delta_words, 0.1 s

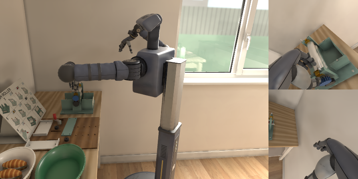R -62 314 1797, 0 100 0, -86 0 50, 96, tips 15 -12 123, 21 106 124, 4 106 125, -13 107 122, -28 104 102. L -403 542 1436, -1 100 1, 13 1 -99, 35, tips 15 -22 124, 21 -71 126, 4 -72 126, -13 -72 122, -28 -74 109. Base. Camera 731, 1 34 94, 100 -4 0

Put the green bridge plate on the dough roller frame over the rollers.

R right 1t500500500 L right 1 up 29 near 15 ccw 5 open 28t500516500i500484500m500484500r500485500l500484500 B500500500
